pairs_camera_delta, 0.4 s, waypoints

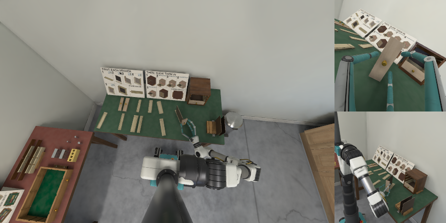R 175 105 1138, -37 -85 37, 93 -35 13, 77, tips 0 -46 200, 38 22 200, -38 22 199. Base. Camera 1180, 0 -40 -92

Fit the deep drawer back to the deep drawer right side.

position x=-36 y=+60 z=-37 rotation rx=-18.5 ry=-7.9 rz=-10.1 grip=-1 thumb thumb_x=+0 thumb_y=+1 thumb_z=+0 index index_x=+0 index_y=+0 index_z=+0 middle middle_x=-1 middle_y=+0 middle_z=+0 | base forward=+0 left=+0 turn_left=+0.0
